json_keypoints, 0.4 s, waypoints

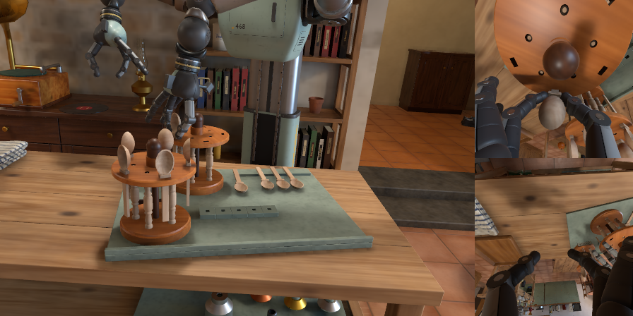R 521 -297 281, 38 20 -90, -41 91 3, 44, tips 0 -32 144, 23 103 129, 0 30 147, -23 103 129. L 611 -12 179, 17 -12 -98, 38 92 -4, 18, tips 0 19 145, 23 -89 139, 0 -17 146, -23 -89 139. Base. Camera 1376 484 451, -86 -36 -35, -41 91 6
{"right": {"points": [474.6, -321.1, 389.6, 533.8, -326.3, 280.6, 507.3, -268.1, 282.2], "thumb": [0.0, -31.5, 144.4], "index": [23.0, 102.7, 129.1], "middle": [0.0, 30.2, 146.6], "ring": [-23.0, 102.8, 128.9]}, "left": {"points": [590.5, 1.7, 296.3, 617.8, 5.4, 177.9, 603.2, -29.9, 179.6], "thumb": [0.0, 19.0, 145.0], "index": [23.0, -89.4, 138.9], "middle": [0.0, -16.9, 146.5], "ring": [-23.0, -89.3, 138.5]}, "base": [0.0, 0.0, 0.000]}

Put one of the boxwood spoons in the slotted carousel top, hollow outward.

{"right": {"points": [475.2, -321.6, 389.1, 534.4, -327.1, 280.0, 508.1, -268.5, 281.7], "thumb": [0.0, -32.0, 144.3], "index": [23.0, 102.8, 129.3], "middle": [0.0, 30.3, 146.5], "ring": [-23.0, 102.7, 129.4]}, "left": {"points": [590.7, 0.2, 296.9, 618.6, 5.9, 178.6, 603.2, -31.8, 180.2], "thumb": [0.0, 20.1, 145.0], "index": [23.0, -89.5, 138.9], "middle": [0.0, -17.9, 146.5], "ring": [-23.0, -89.4, 138.4]}, "base": [-0.2, -0.5, 0.000]}
